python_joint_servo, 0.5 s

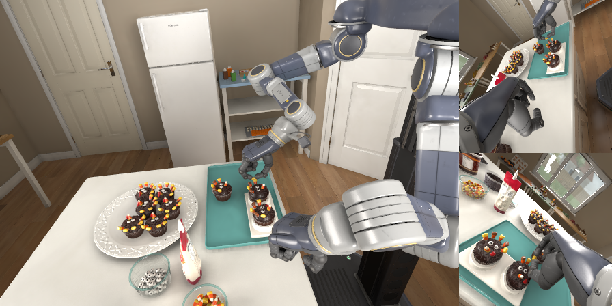R joints 15 67 -106 107 13 -83 94, 439 40 105, 21 5 -98, 96 17 22, 1, tips 18 34 106, 18 57 108, 6 44 69, -10 41 61, -22 40 55. L joints 66 32 -28 99 60 -115 -63, 391 353 147, 1 0 -100, -58 81 0, 9, tips 18 -30 106, 18 -65 108, 7 -43 74, -10 -40 66, -22 -39 59. Torso joints 720. Base. Camera 495 651 575, 1 -86 -52, -99 5 -10
right.servo_j([0.257, 1.164, -1.853, 1.872, 0.221, -1.448, 1.649])
right.gripper.move(0.001)
right.move_thumb(0.018, 0.034, 0.106)
right.move_index(0.018, 0.057, 0.108)
right.move_middle(0.006, 0.044, 0.069)
right.move_ring(-0.010, 0.041, 0.061)
right.move_little(-0.022, 0.040, 0.055)
left.servo_j([1.143, 0.553, -0.494, 1.733, 1.040, -2.006, -1.092])
left.gripper.move(0.009)
left.move_thumb(0.018, -0.030, 0.106)
left.move_index(0.018, -0.065, 0.108)
left.move_middle(0.007, -0.043, 0.074)
left.move_ring(-0.010, -0.040, 0.066)
left.move_little(-0.022, -0.039, 0.059)
torso.move(0.720)
base.move(0.000, 0.000, 0.000)

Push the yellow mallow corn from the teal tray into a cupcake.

right.servo_j([0.204, 1.019, -1.888, 1.793, 0.004, -1.432, 1.885])
right.gripper.move(0.000)
right.move_thumb(0.018, 0.036, 0.105)
right.move_index(0.019, 0.054, 0.107)
right.move_middle(0.006, 0.043, 0.069)
left.servo_j([1.144, 0.552, -0.495, 1.732, 1.038, -2.004, -1.094])
left.move_index(0.017, -0.064, 0.108)
left.move_little(-0.021, -0.039, 0.059)
